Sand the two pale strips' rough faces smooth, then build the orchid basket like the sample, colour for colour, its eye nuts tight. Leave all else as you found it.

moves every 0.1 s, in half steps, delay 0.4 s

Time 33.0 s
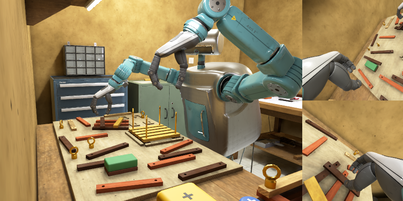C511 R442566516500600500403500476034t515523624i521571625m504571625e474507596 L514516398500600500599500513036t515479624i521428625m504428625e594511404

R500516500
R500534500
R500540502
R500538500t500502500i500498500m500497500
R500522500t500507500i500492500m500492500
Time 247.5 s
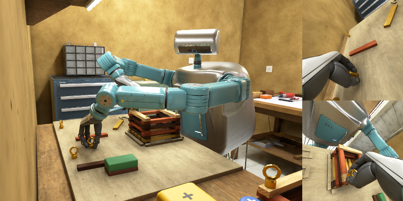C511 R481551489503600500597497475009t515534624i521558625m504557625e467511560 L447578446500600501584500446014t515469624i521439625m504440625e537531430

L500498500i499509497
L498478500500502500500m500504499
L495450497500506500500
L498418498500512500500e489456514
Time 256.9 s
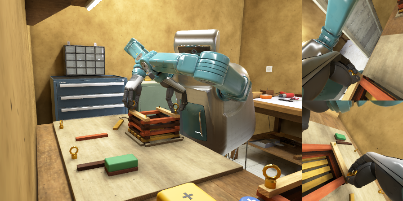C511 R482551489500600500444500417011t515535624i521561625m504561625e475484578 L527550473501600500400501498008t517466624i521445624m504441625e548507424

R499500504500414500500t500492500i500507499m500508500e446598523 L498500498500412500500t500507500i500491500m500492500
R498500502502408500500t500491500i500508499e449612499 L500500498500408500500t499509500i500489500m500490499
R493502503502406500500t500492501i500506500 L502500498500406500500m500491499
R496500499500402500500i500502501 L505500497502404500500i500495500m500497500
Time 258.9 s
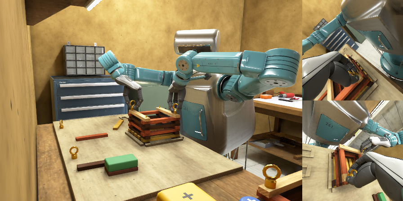C511 R481550489500600500597500474010t516535624i521559624m504560624e466518559 L528551473500600500534500406010t516464623i521440625m504438624e592505410

R502500500500582500500 L498500498500584500500
R500498500498584500500t501509497m501493497 L498500500500584500500e419494523
R500498500498584502500 L496500499500584500500
R500498500500584502500 L496498501500582500500t499489496i499507498m500506498e426492529
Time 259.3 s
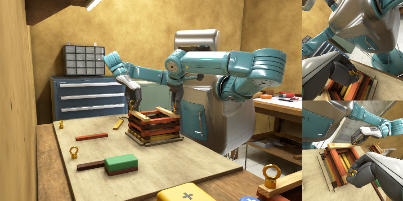C511 R481550489500600501576501435009t515537623i521558624m504562625e463516570 L527550473500600500492500400010t517463624i521439625m504438625e583505410

R500500498500584500500t500507498m500492497 L498498502500582500500
R500498498498584500500i500499500 L499498504498582502500e437494535
R498498498498584502500m500491496 L499500504498582502500
R498498498500578502500t500507498i500498500e535440471 L502498502500576500500e456496533
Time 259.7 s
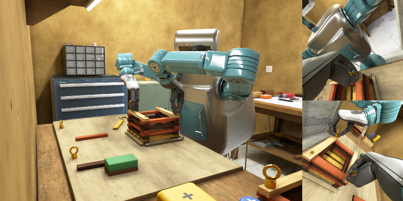C511 R482550489499600501526501403006t516538622i521556623m504563625e463508582 L527551472500600500436500423007t516463624i521443624m504438625e567505414

R497498497500566502500 L503498503500564500500i500503499
R496498499500544502500t500503499i500499499m500496498 L503498503500542502500t499494498i500501499m500502499
Rt499500500i500501500m500501500 L503496503498518500500t500499500i500499500m500499500
R497498503502490500500t499499500 L502498500498488500500t499500500i500499500m500498500
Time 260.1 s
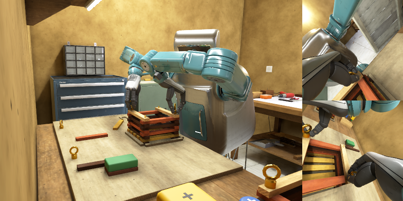C511 R482550488500600500467500406006t516539623i521556624m504563625e468495582 L526551473500600500404500473007t517463624i521444624m504439625e553505421

R497498505502460500500t500498500i500502500m500501500 L500498500500458500500t499501499i500498500m500498500
R496500507500434500500t500498500i500502500m500502500e473538537 L498500500500432502500t499501499i500498500m500497500e541496474
R496500507500416500500t500497500i500503500m500503500e468556536 L498500498500416502500t499502499i500497500m500496500
R497498505500408500500t499489501i499510501m500508500e461584520 L500500498500408500500t499509500i500489501m500491500
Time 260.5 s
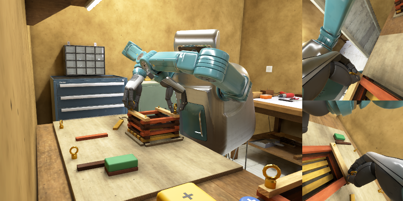C511 R482550488500600500445500417008t516538623i521556624m504565626e472488577 L526550473500600500400500497010t518466625i521443624m504439625e548504425

R493502503500406500500t499489501i499513500m500506499 L500500498500406500500t499510501i500486501m500492500
R494502501500404500500t499490501i499510501m500503500 L502500498500406500500i500490501m500496501e579500466
R496500501500402500500i500503501m500499500 L506500499502404500500t499504500i500497500m500499500
R496500499500400500500 L506500499502402500500e596504472
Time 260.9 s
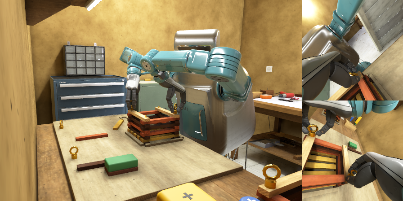C511 R482550489500600500491500400015t516535623i522561624m504568626e467495583 L526550473499600500414499449016t517468624i521439624m504435625e555504420

R498502498500400500500 L506502501500402500500
R500502498500406500500t500506500i500495500m500495500 L503500503500408500500t500494500i500504500m500505500
R502500498500420502500t500512500i500490500m500490500 L503500505502422500500t500488500i500510500m500511500e571502493
R504502499502444502500t500512500i500487500m500487500 L503500507502444500500t500489500i500511500m500512500
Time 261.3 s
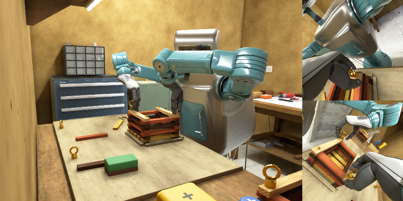C511 R481550489500600500557500418033t515523624i521572626m504572626e462512579 L527550472500600500468499405033t515477624i521428625m504429625e572505413

R502500498502472502500t500502499i500496499m500498499 L501500504502472500500t500498500i500504500m500501500
Rt501506498i500496498m500500499 Lt500500499i500499499m501499499
R500500498t501510496i500496497m501500498 Lt501496498i500501499m501499499
Rt500511497i500495498 Lt501486496i499508497m500507498
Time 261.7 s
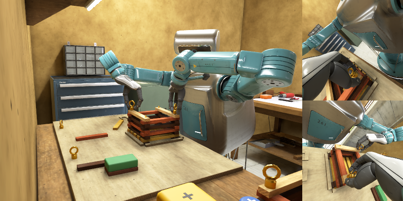C511 R481550489500600500595500468019t515530624i521564626m504564626e464519563 L528550473500600500529500404019t515469624i521435625m504435626e589505410

R502498500500500500500t500510497i500496499m500498499 Lt500502501i500499501m500502500
Rt500510497i500496499m500497499 Lm500499500
R502498498500514500500t500510497 L500498500500514500500t500499500i500501500m500499500
R502498498500536500500t500510497m500496499e488492536 L501500496500534500500t501491497i500506498m500503499
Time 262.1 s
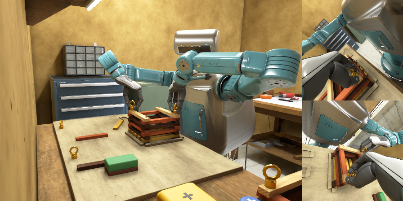C511 R481550489500600500597500475011t516534623i521558624m504562624e466519559 L528551473500600500536500407013t516466623i521438624m504437625e592506410

R502498500500558502500 L501500496500556500500
R502498500500574502500i499497499 L499500496500572500500t500495498i500504499e437496507
R502500500500582500500m500495498 L497500495500580500500t499495499i499504499m500504499
R502500498498582500500t499504499i500500501m500495499e493468568 L498500498498584500500
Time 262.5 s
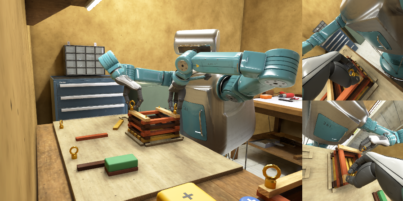C511 R481550489500600501595500468008t517535623i521556623m504561624e466519560 L528550473500600500529500404013t516466624i521439625m504437625e591506410

R502500498498582500500m501494498 L498500500498584500500t499497499
R500500498498584500500t498504499i500499500m501493498 L496500499500584500500t499496499i500503499e425494526
R500500498500584500500t499505498i500497498m500493497 L496500499500582500500
R500500500500584500500t499506498m500492497 L498500502500582500500e432494532
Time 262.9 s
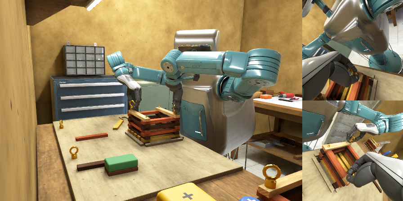C511 R482550489500600501565501424004t517539622i520554623m504563625e462516573 L528550473500600501477500403009t517463623i521440624m504438625e580505411

R500500498500584502500i500497499 L498500502500582500500t498494498m501504498
R498500498500584502500m500491497 L499500504500582500500t498493498i500502500e443496535
R497500497500578500500t500507498m500494498 L500500502500576500500t498492497i500503499m500505498
R496500499500566502500 L501500504498564500500t498491497i500503499
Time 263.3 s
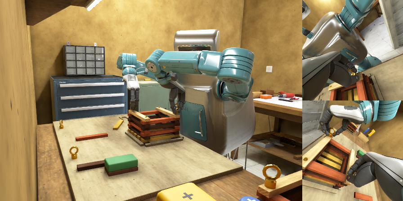C511 R483550489500600501511501401003t516539622i521552622m504563625e463506582 L527550472500600500425500434009t517464623i521441624m504438625e563505416

R496500499500544502500t500502499i500499500m500497499e520472474 L503500505498542500500t499496499i500501500m500502500
R496498501502520502500t500499500i500500499m500500499 L503498505500518500500t499501500i500498500m501499500
R497500505502490500500t500498500i500501500m500501500 L502498502500488502500t498502500i500497500m501498500
R498500508502460500500t500497500i500502500m500501500 L498500502500458502500t497502500i500496501m500497500e524494485
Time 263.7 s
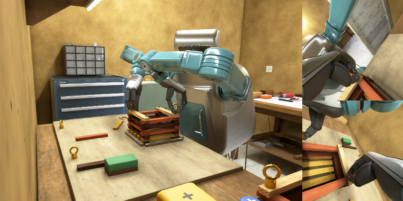C511 R483550487501600500455500410000t516542622i521552623m504562626e469493580 L527550472501600501401501485006t518463623i521444623m504440624e551504423

R498502508502434500500t500497500i500502500m500501499 L498500500500432500500t498502500i500496501m500497500
R496502507502416500500t500496500i500503500m500502499 L500500498500416500500t498503500i500496501m500496500e552498467
R495500505500408500500t499488501i500513501m500508499e465578521 L500500498500406500500t498510501i500490501m500492501
R493500503500404500500t499487502i500513502m500508500 L500500498500402500500t498510501i500491501
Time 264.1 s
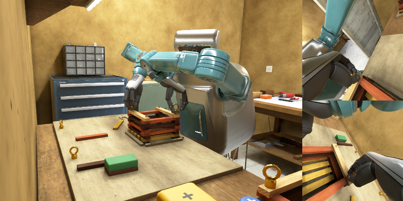C511 R483550488501600500450500413004t516540622i521554623m504565626e471490577 L527550473500600500400500491010t519466624i521443623m505438624e548505424

R491500502500402500500t499489502i500511502m500504500 L502500498500402500500i500493500
R494502501500400500500 L504500499500402500500i500497500e591504467
R494502499500400500500t500497501m500499500 L504500501500402500500
R496502499500400502500i500501500m500499500 L505500503500402500500i500499501e594500482
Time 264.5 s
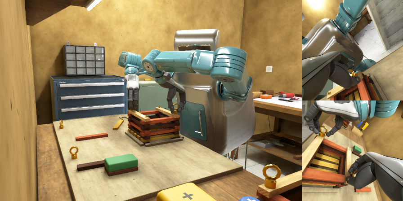C511 R483550489500600501509501400020t516532622i521563624m504570625e465502583 L527550473500600500425500434024t516472624i521434625m504431625e559504418

R498502498500406502500t500507500i500495500m500495500 L503502505500410500500t499492500i500504501m500506500
R502502498500420500500t500513500i500489500m500490500 L503500507502422500500t499487500i500510500m500512500
R502500500500446500500i500488500m500488500 L501498506502446500500t500488500i500513500m500512500
R500500500500476502500t500501500i500494500m500493500 L501498504500476500500t501496499i500505499m500502499
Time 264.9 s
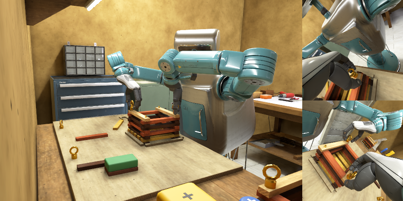C511 R481550489500600501572500431033t515523624i521570625m504572625e462516574 L527550473500600500487500401033t516477625i521430625m504429626e577505411

Rt500498499i500496500m500495500 L500500500500494500500t501494497i500504498m500501498
Rt500505498i500498499m500500499 Lt501490496i500504498m500501498
Rt501510498i500496498m500500499 L500500500t500495498i500501499m500501499
R500500500500512500500 L500500500500512500500t500497499i500502499m500502499e493492503
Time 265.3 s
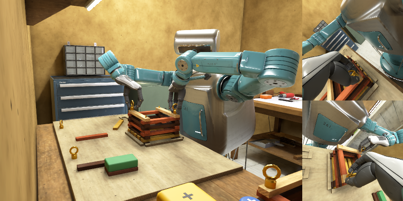C511 R481550489501600500596499474014t515531625i521560626m504561625e466519559 L528550474500600500535500406012t515466625i521440626m504439626e591506410

R500500500500532500500 L500500498500534500500t500495499i499503499m500503499
R500500500500554502500t500509498i499496499m500499500e482490553 L499498496498556500500t500493498i499504499
R500500500500572500500t501510497i499495498m500498499 L499500496500572500500
R500498500498580500500 L499500496500580500500i500505499m500503499
